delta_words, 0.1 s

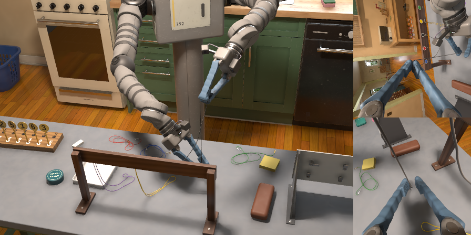R 32 1046 1114, 62 69 -37, -51 0 -86, 16. L 47 762 1114, -53 50 -68, 38 86 34, 0. Camera 1965, -3 60 80, 100 5 0

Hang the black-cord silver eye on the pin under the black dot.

R away 3
